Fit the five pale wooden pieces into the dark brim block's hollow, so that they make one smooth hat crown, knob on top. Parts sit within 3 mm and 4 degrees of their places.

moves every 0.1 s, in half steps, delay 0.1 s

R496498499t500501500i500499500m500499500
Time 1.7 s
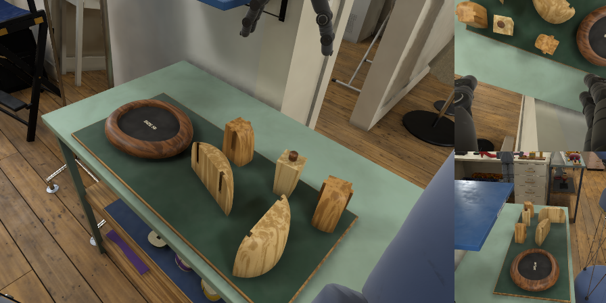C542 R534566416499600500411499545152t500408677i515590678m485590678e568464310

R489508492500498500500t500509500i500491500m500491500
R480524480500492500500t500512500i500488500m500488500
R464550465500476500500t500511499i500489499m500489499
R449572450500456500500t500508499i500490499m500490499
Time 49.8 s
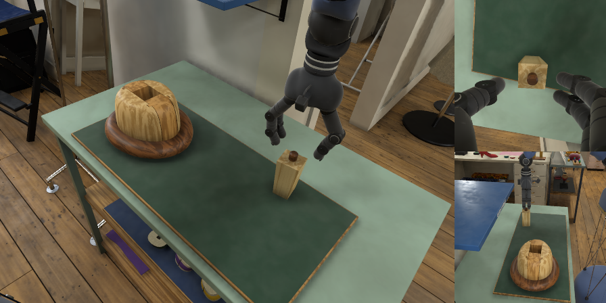C542 R544610380499600500416499554075t500451676i515548678m485548678e602485295

hold
R494498500
hold
R494496500
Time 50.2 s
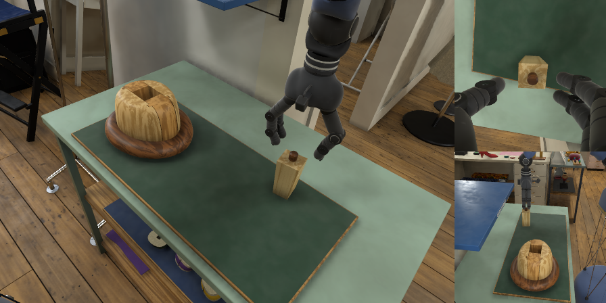C542 R544610380499600500416499555075t500451676i515548678m485548678e602485295

hold
hold
hold
R497514500t500508500i500492500m500492500
R496532501t500512500i500488500m500488500
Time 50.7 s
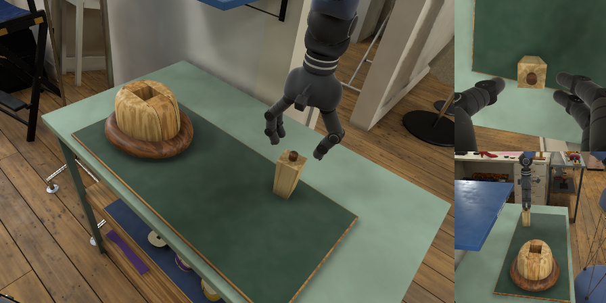C542 R544610380499600500416499554075t500451676i515548678m485548678e602485295

R496538501t500512500i500488500m500488500
R497532500t500512500i500488500m500488500
R497518497m500493500
Rt500506499i500495499m500495499
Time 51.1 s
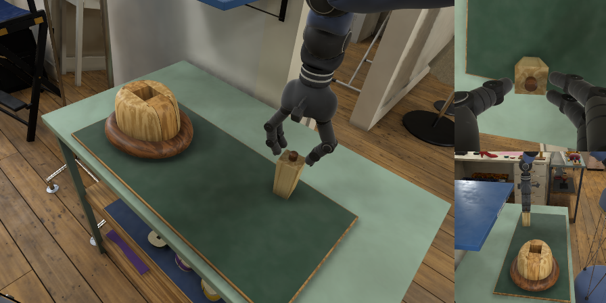C542 R543618380499600500416499554049t500464677i515535678m485535678e603489299

Rt500503500i500497500m500497500
Rt500504499i500497499m500497499
Rt500511497i500491498m500491498
Rt500501500i500499500m500499500
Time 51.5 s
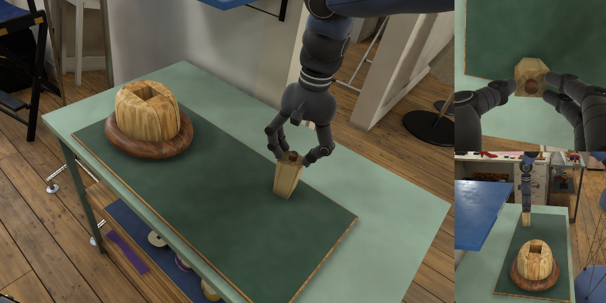C542 R543618380499600500416499554037t500470676i515530678m485530678e603490299

R497498500t500507498i500494499m500494499
Rt500499502i500500501m500500501
Rt500501502i500497501m500497501
Rt500501502i500498501m500498501
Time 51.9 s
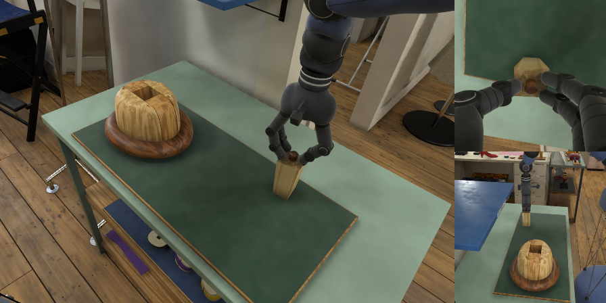C542 R543618380499600500416499555025t500477675i515524677m485524677e603490299

Rt500503501i500496501m500496501
Rt500505500i500495500m500495500
Rt500505500i500495500m500495500
Rt500505500i500494500m500495500
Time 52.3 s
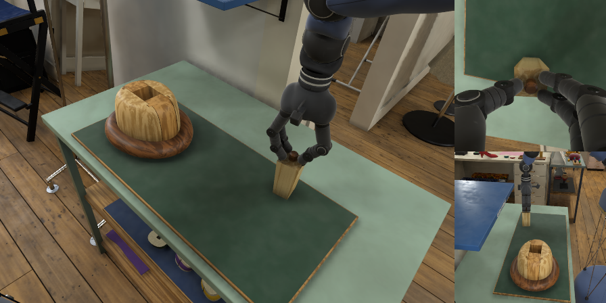C542 R543618380499600500416499555020t500479677i515521678m485521678e603490299

Rt500505500i500495500m500495500
Rt500505500i500495500m500495500
Rt500501500i500495500m500499500
Rt500502499i500499499m500498499
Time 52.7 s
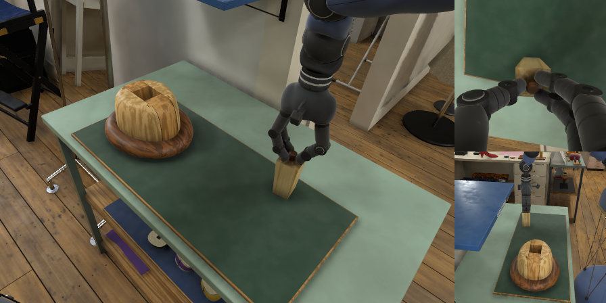C542 R543618380499600500416499555010t500483677i515515678m485517679e603490299

Rt500506497i500497498m500495498
Rt500510496i500496498m500493497
Rt500510496i500494498m500492497
R497496500
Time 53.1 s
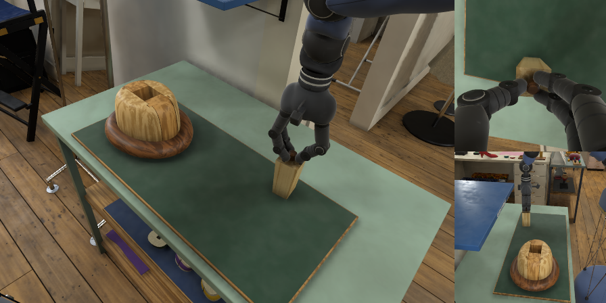C542 R543618380499600500416499555008t500485676i515513677m485516678e603490299

R497478500e494488494
R499454499
R497422497i500496499
R496396499e486450469
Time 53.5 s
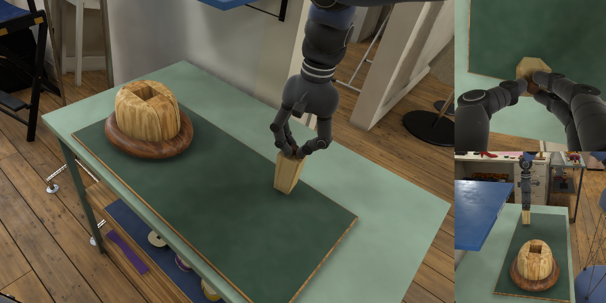C542 R544612380499600500416499555007t500485676i515513677m485516678e602487297

R492380503e477440469
R486378506e471442475
R466396517499502499500e462454496
R444418529499504499500e451462519
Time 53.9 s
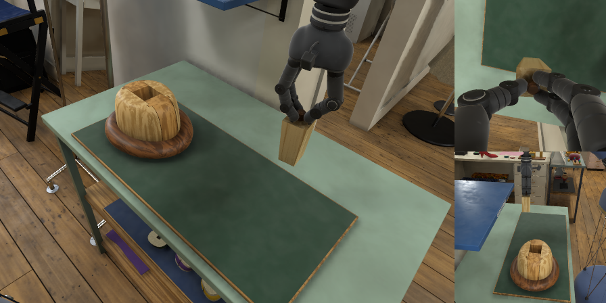C542 R542587381499600501416499555007t500485676i515513678m485516678e598474290

R418446543500504500500e440474547
R397466553500506500500e433484566
R387484558500506500500e426496579
R383492559500506500500e422504580
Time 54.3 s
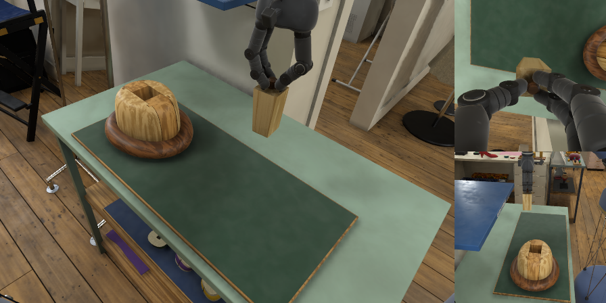C542 R523577391500600500418500558007t500485676i515513678m485516678e584467299

R383496559500506500500e420508579
R383498559501508501500e417512576
R383498559501508501500e414514573
R382498561503506500500e409516570
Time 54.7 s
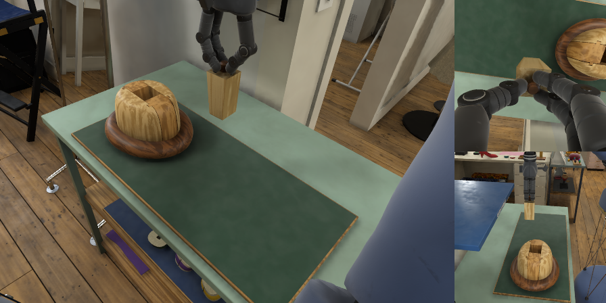C542 R498577405500600499422500562007t500485676i515513678m485516678e565468316

R383498559503506500500e405516566
R382498561501506501500e400520562
R382498561501506501500e396522558
R386502559503506500500e393524555
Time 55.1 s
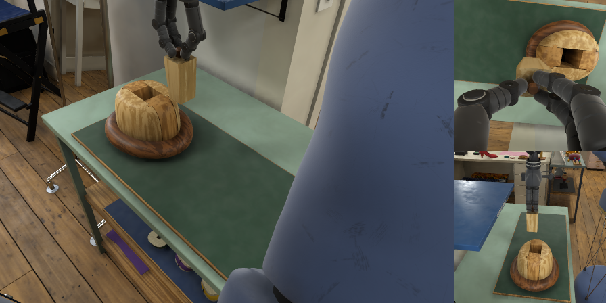C542 R473577418500600499425500566007t500485676i515513678m485516678e543471330

R397506553503504500500e400526548
R413512543501504501500e414530539
R442518527
R472520514503500500500
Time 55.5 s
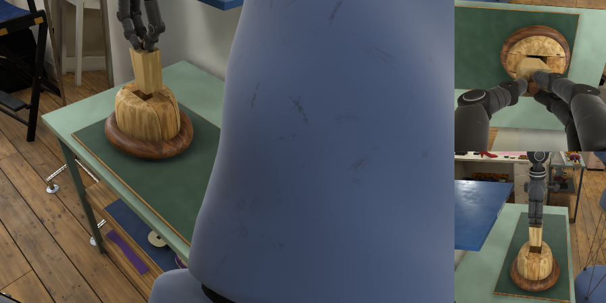C542 R452580429500600499427501568007t500485676i515513678m485516678e520475341

R492512506
hold
hold
R499496496501500501500
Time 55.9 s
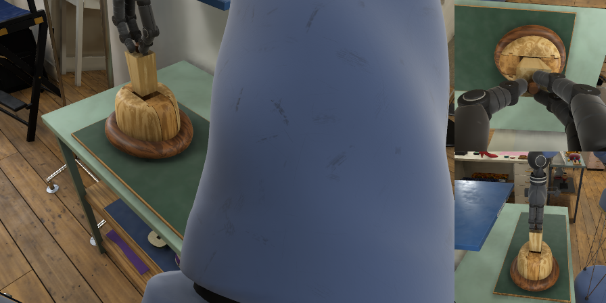C542 R450582431500600500427500568007t500485676i515513678m485516678e517478343

hold
R503500497501498501500
R507504496503496503500
R508508494504494504500
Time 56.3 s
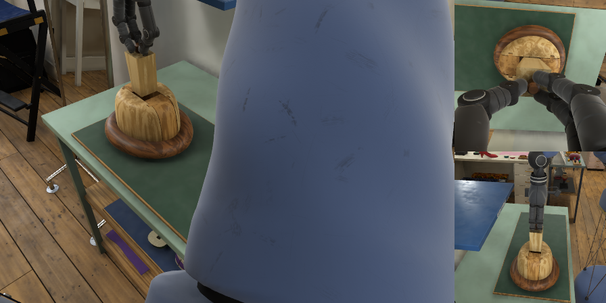C542 R451583431499600501426499567007t500485676i515513678m485516678e518478343

R506510494
R500516494
R497524497
R499530499
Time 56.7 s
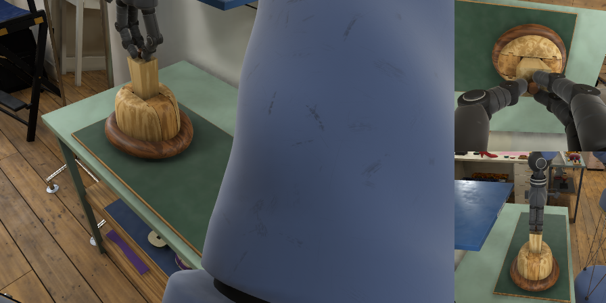C542 R452586430497600502425496566007t500485676i515513678m485516678e523480343

R499534499
R499536499
R499534499e500520511
R497534497
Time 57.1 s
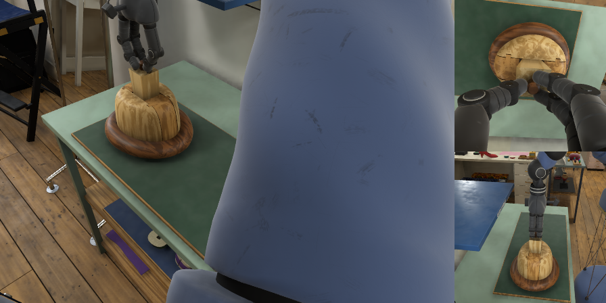C542 R452595430497600502425496566007t500485676i515513678m485516678e525485346

R499534496500500500500
R500536497
R499536499
R499534499
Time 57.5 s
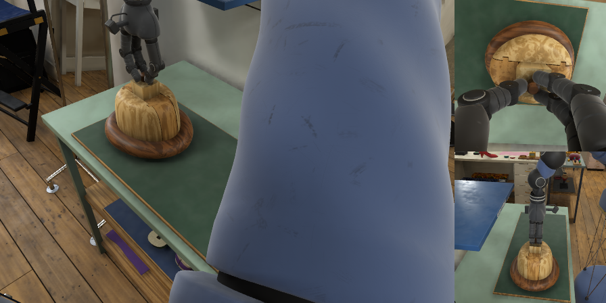C542 R452603430497600502425497566007t500485676i515513678m485516678e526489348

R499532499
R499526499
R497518497
R499512496e497508506
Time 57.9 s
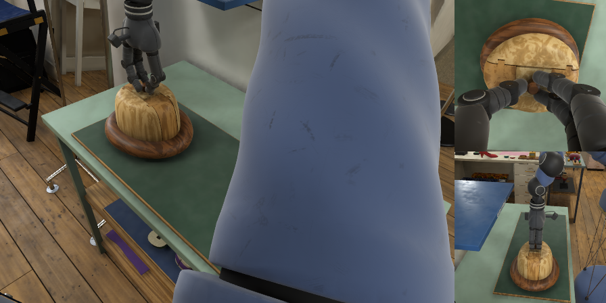C542 R452610430497600502425497566007t500485676i515513678m485516678e526493350

hold
Rt500507497m500491497
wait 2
Rt500504499i500498499m500495498
R499498499t500501500i500499500m500499500
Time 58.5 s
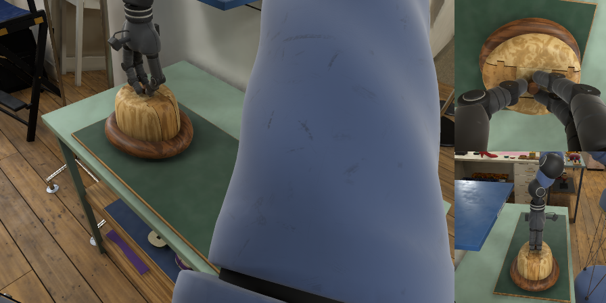C542 R452611430497600502425497566007t500485676i515513678m485516678e526494350

R499496499t500499500i500502500m500501500
R499492499t500497500i500503500m500503500
R499474499t500496500i500504500m500504500
R499452499t500493500i500509500m500507500
R499424499t500485500i500516500m500514500
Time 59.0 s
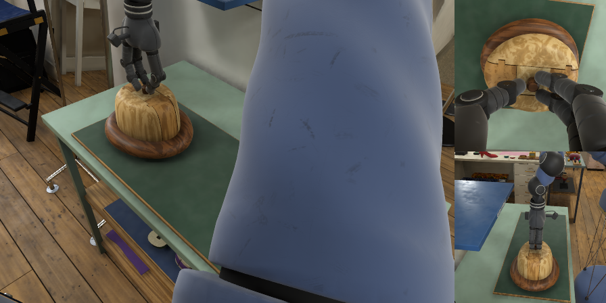C542 R452608430497600502425497566014t500481677i515516678m485520678e526493350

R497406494t500479500i500523500m500520500e484450476
R490404487t500474500i500525500m500525500e481448473
R480414478t500477500i500524500m500522500e481456476
R467426465e483462478
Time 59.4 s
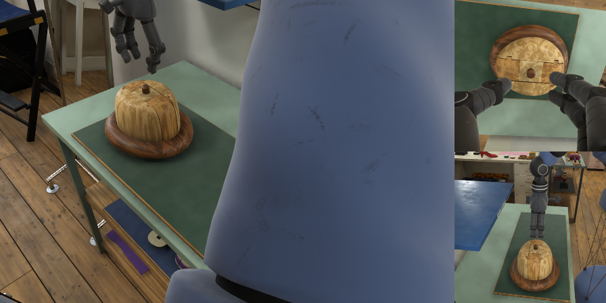C542 R450589428497600502425496566063t500457677i515541678m485543679e524482344

R460438458m500507499e483466480
R461452459i500503500e486476486
R471468469e490486490
R483484480
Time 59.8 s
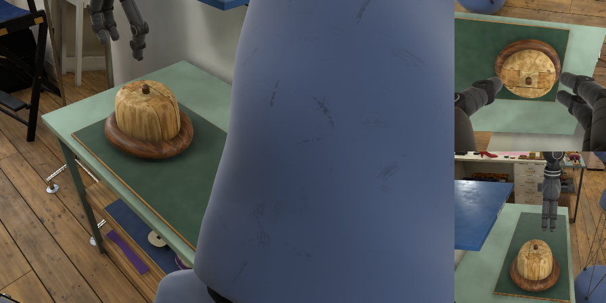C542 R443577420497600502425496566084t500446677i515553678m485553678e522474339

hold
hold
hold
hold
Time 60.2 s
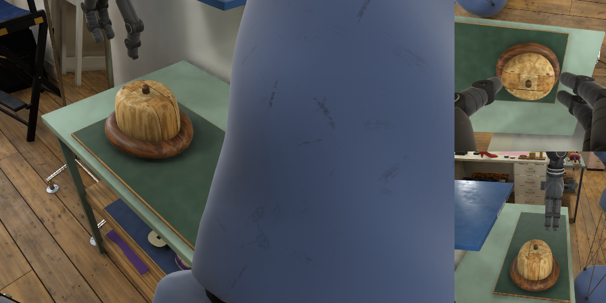C542 R441576419497600502425497566084t500446677i515553678m485553678e521473339

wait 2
R499498496
hold
R500498497
hold
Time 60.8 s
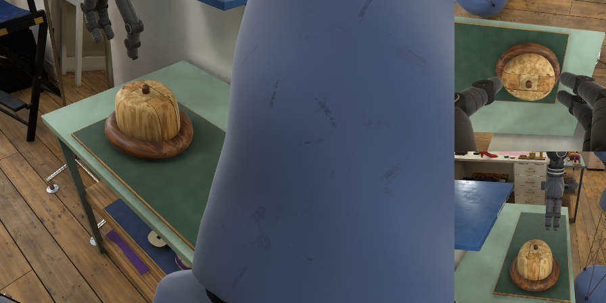C542 R441576419497600502425497566084t500446677i515553678m485553678e521473339

hold
hold
hold
hold
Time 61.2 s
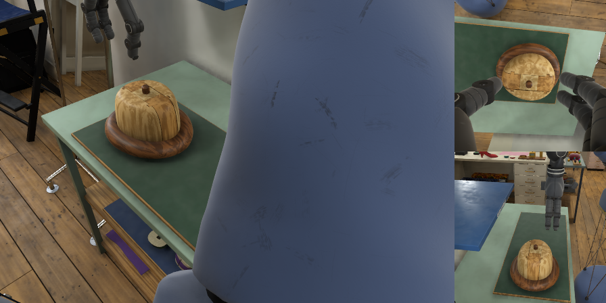C542 R441576419497600502425497566084t500446677i515553678m485553678e521473339

hold
hold
hold
hold
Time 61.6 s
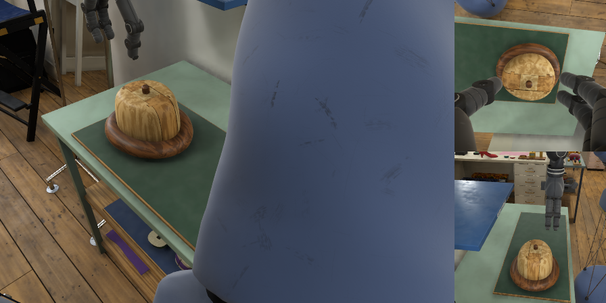C542 R441576419497600502425497566084t500446677i515553678m485553678e521473339

done
